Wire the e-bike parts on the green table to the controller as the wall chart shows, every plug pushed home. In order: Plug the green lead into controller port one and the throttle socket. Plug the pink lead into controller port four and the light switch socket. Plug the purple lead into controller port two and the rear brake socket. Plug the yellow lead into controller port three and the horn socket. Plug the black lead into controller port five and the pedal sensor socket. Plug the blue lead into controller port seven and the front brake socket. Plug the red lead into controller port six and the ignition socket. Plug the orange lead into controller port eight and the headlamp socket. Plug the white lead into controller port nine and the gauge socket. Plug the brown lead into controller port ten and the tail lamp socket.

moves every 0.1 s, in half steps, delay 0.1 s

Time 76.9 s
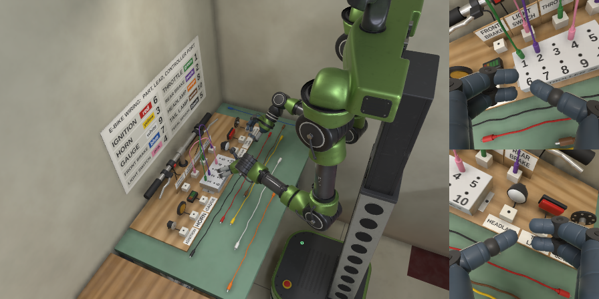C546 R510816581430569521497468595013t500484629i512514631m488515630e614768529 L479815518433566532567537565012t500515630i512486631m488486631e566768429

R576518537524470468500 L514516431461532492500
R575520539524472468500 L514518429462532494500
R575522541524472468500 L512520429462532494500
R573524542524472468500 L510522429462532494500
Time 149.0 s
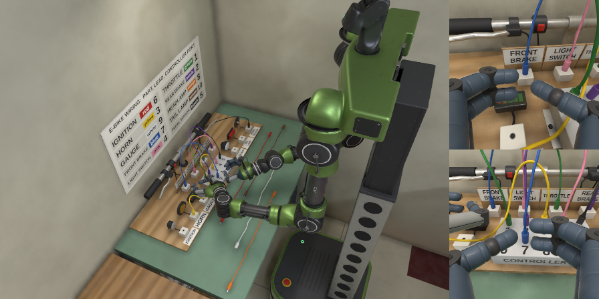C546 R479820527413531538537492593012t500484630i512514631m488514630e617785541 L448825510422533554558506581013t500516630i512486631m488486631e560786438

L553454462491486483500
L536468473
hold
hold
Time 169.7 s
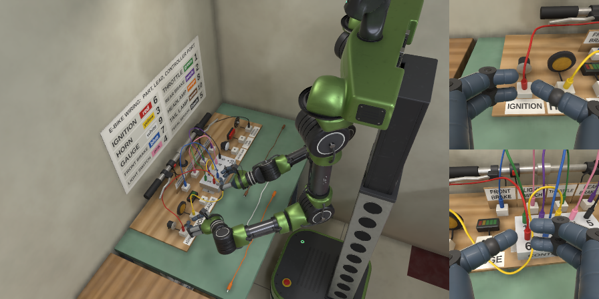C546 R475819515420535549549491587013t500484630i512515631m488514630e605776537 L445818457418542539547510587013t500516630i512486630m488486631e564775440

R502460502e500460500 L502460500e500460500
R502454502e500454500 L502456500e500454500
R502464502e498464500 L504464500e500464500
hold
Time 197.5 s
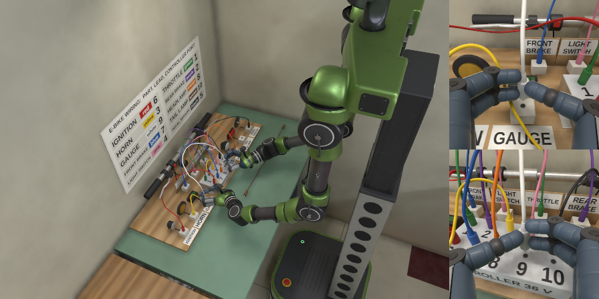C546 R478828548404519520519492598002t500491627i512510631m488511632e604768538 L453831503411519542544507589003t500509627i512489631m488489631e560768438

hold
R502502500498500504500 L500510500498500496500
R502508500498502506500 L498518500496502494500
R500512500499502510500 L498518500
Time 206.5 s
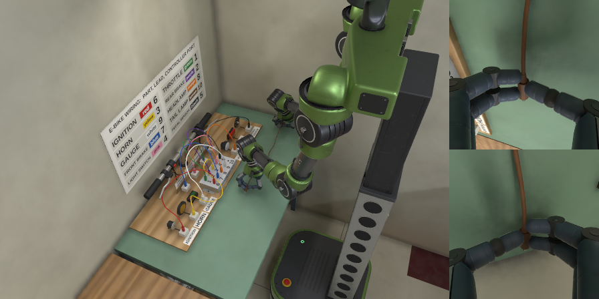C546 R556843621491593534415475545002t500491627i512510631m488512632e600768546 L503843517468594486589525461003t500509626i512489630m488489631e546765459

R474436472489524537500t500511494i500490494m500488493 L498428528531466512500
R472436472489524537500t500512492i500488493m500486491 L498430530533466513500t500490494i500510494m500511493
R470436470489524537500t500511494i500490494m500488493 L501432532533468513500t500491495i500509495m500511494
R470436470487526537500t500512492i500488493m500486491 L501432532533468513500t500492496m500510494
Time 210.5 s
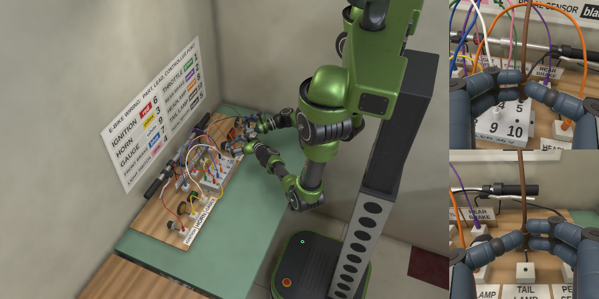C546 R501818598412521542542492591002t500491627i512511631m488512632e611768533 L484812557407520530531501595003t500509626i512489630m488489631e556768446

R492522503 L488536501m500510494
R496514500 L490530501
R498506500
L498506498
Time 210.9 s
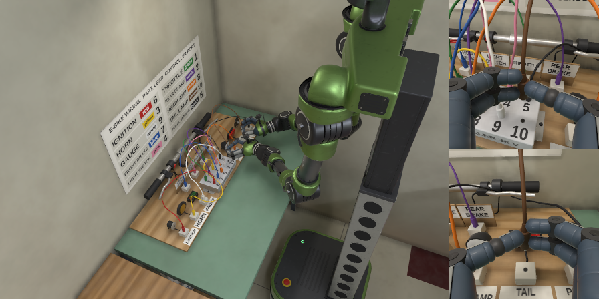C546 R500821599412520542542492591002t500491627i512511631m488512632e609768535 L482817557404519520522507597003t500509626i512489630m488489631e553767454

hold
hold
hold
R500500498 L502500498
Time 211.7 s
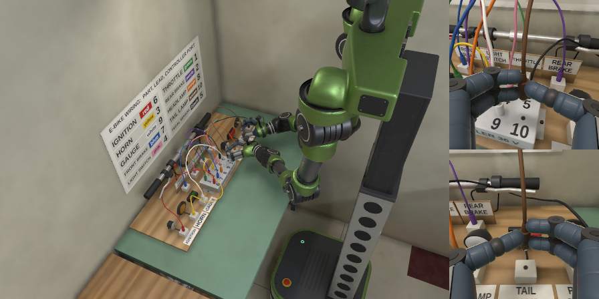C546 R500824599412520542542492591002t500491627i512511631m488512632e608770536 L482821557404519520522507597003t500509626i512489630m488489631e553768455

R502544498e502550500 L500546500e500550500
R502530498e500534500 L500530498e500536500
hold
hold
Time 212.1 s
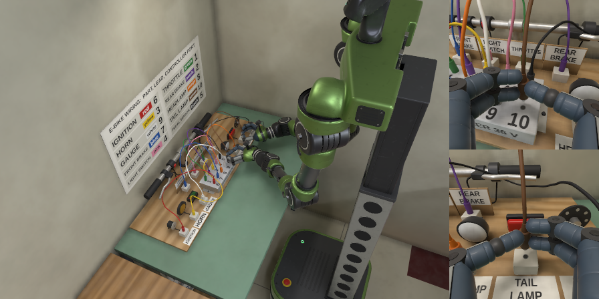C546 R500831599412520542542492591002t500491627i512511631m488512632e608777536 L482828557404519520522508597003t500509626i512489630m488489631e553776455

L502500498
hold
hold
R500500498
R500508500500502502500 L500508500498500498500
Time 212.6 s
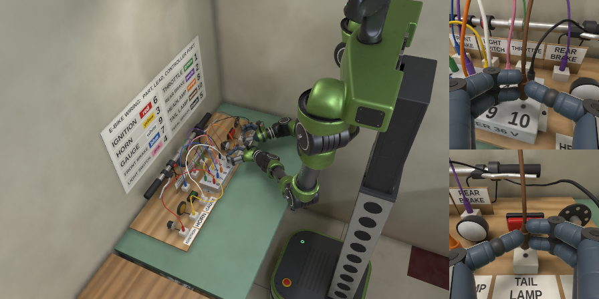C546 R500831599412520542542492591002t500491627i512511631m488512632e608778536 L482828557404519520522507597003t500509626i512489630m488489631e553776455

R500516500 L500518500496500496500
R500522500 L500522500
R500522500 L500522498
R502520498 L500520498498502500500
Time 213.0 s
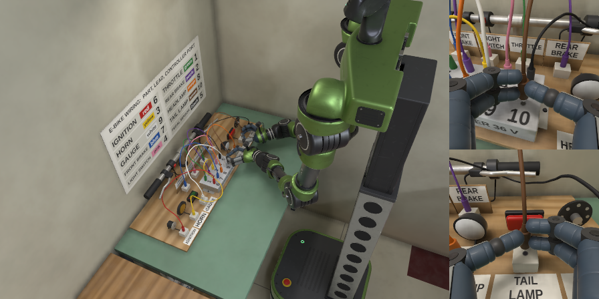C546 R499834599412519543542493590002t500491627i512511631m488512632e607778537 L482831557404521520522509597003t500509626i512489630m488489631e553776456

R502518498 L502518496
R504518498t500510494i500490494m500488493 L504518496m500511493
R506522496t500512493i500489493m500487492 L504522496t500489493i500510494m500513492
R506526496t500513491i500487492m500486491 L504524494t500488492i500512493m500514491
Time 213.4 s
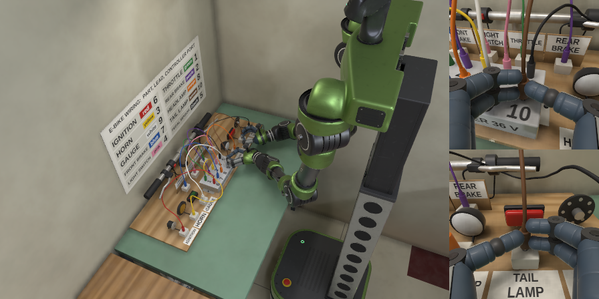C546 R499836599412519543543492590002t500491627i512510631m488512632e606778538 L481833557404521520523510597003t500509626i512489630m488489632e552776458

R508528495t500514491m500485491 L504526494t500487491
L503526492
L504518494
hold
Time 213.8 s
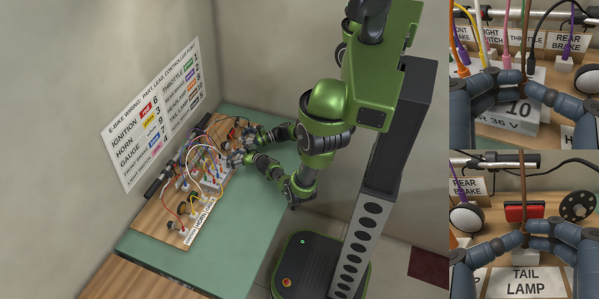C546 R500838599412518543542492590002t500491627i512510630m488512632e605778539 L482835557404520520522509597003t500509626i512490630m488489632e552775459

hold
hold
R504508498t500512492i500489494m500486491 L504508496t500489493i500511494m500513492
R502500498t500505497i500495497m500493495 L502500498t500495497i500505497m500507495
R502498498t500496501i500502499m500500497 L502498500t500503502i500499500m500500498
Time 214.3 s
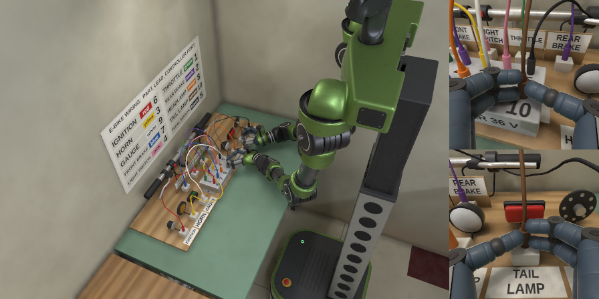C546 R500838599412518543542492590002t500491627i512510630m488512632e605778539 L482835557404520520523509597003t500509626i512490630m488489632e552776459

R506494496t500493502i500504500m500503498 L506496498t500506503i500496501m500497499
R519476490500500498500t500493503i500504501 L520480494502502500500t500507504m500497499
R531450484500500496500t500494502 L531464491506506498500t500507503i500497500
R538428479495500490500t500498501 L533458489512514497500t500502501
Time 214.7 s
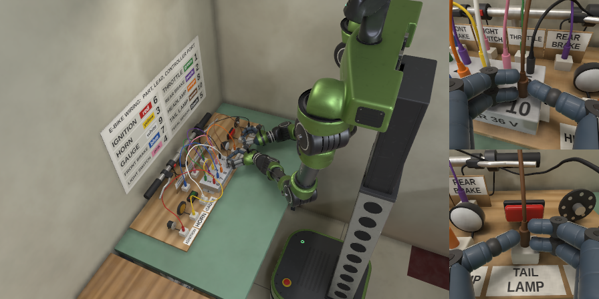C546 R500837599412520543542493590010t500486629i512513630m488513630e607778537 L482834557404521520523510597010t500514629i512486631m488487631e553776457

R540420479493500483500 L527464490516522495500i500499500
R535430481490500481500t500501500 L517472491513524493500t500499499i500501500
R529446486493500483500 L511480493509524491500i500501500
R523458488493500485500 L508482497507522491500
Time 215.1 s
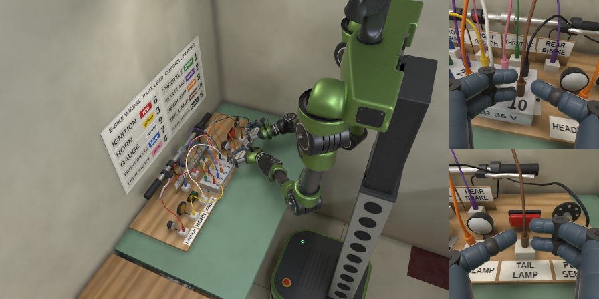C546 R507825596414528542542492591013t500484630i512514631m488514630e615777528 L487828556408522531533502595013t500516630i512485630m488485631e555778448

R523464490493500487500 L508482497506520494500
R517472493495500488500 L513476493497518490500
R511482493 L521466490485516485500
L525466492481512483500
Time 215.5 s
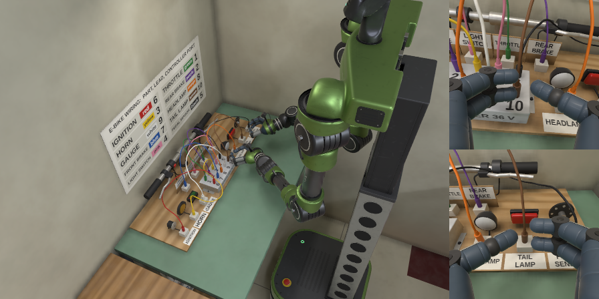C546 R510820594417537541541493591013t500485630i512514631m488515630e618776524 L488825556413526543544497590013t500515629i512486630m488485631e557778442

L522470494481502487500
L516480497483494493500
R502500500 L510484497486488497500
L510486497486484499500
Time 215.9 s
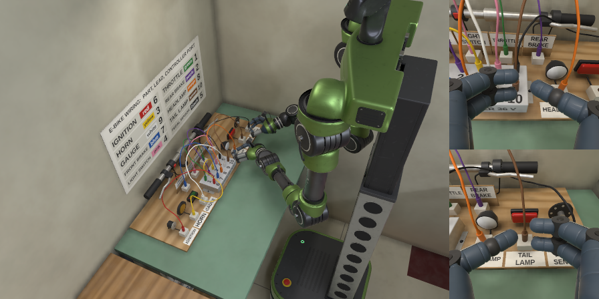C546 R511818594417539540541492591013t500485630i512514631m488515630e619776523 L492821555418536544548503588013t500515629i512486630m488485631e558778437

L512486497488482499500
L510488497492486501500
hold
L504496498
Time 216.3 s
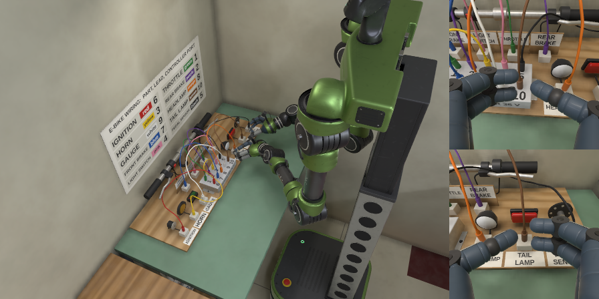C546 R511819594417538540541492591013t500485630i512514631m488515630e619776523 L493819555414540532539510591013t500515629i512486630m488485631e558778439

hold
hold
hold
R521482488498494494500t500492500i500508500m500508501 L511482463t500509500i500491500m500492500
R544464478495486486500t500483500i500517500m500517501 L522466428t500517500i500483500m500483500
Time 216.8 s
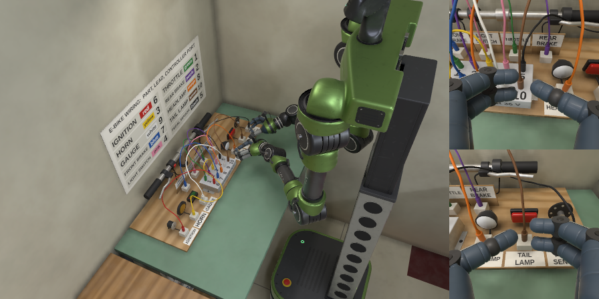C546 R511819594417538540541492591013t500485630i512514631m488515630e619776523 L494818555414540531538510592013t500515629i512486630m488485631e558778439

R562450471492480481500t500476510i500524509m500524510 L530454397t500524510i500476510m500476510
R570446466492478479500t500475515i500527515m500527515 L533448389t500525516i500473516m500473516
R570446466492476479500m500520513 L531448387i500480514
R566450471492478479500 L528450395t500509507
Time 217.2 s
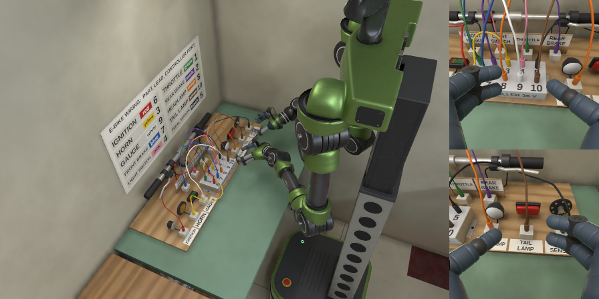C546 R519812590417547531532492595058t500462638i512537639m488537640e620775519 L498812541414540531538510592059t500539638i512463640m488462640e562777425

R547464480495484484500t500495502 L518466426t500504502
Rt500497501 L511480461
Rt500498501
hold
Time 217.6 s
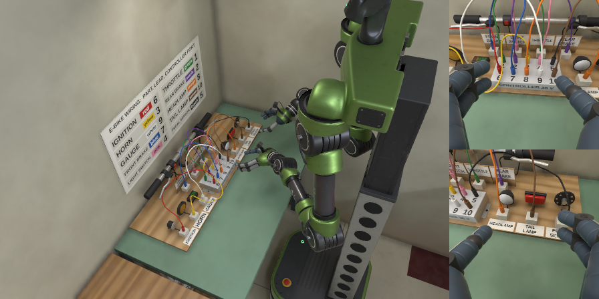C546 R527806586419555522522493597079t500452645i512548646m488548646e619774516 L501806528414540532539510592079t500548645i512452647m488452647e565774411

L500500500
hold
L500500498
hold
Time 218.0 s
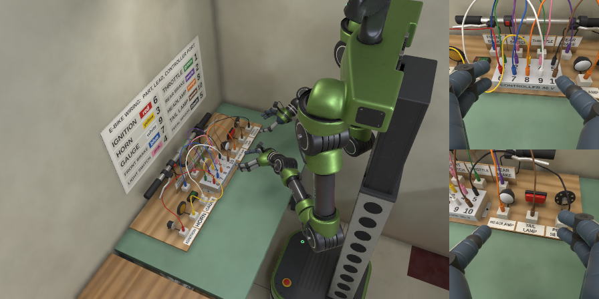C546 R528806586420556521521493598080t500450646i512548646m488548646e619774516 L501806527414540531538510592080t500549645i512452647m488452647e565773411

hold
hold
hold
hold
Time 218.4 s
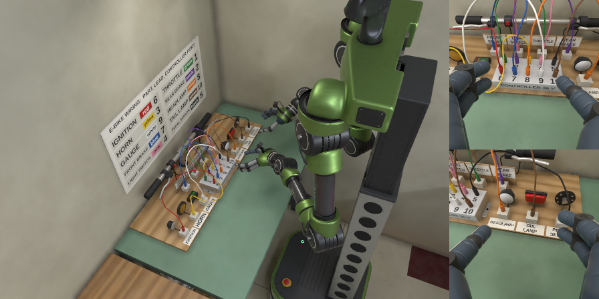C546 R528806585420556521521493598080t500450646i512548646m488548646e619775516 L501806527414540531538510592080t500549645i512452647m488452647e566773411

hold
hold
hold
hold
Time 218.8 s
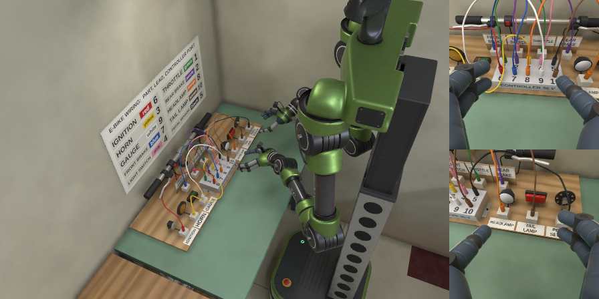C546 R528806585420556521521493598080t500450646i512548646m488548646e619775516 L501806527414540531538510592080t500549645i512452647m488452647e566773411

done
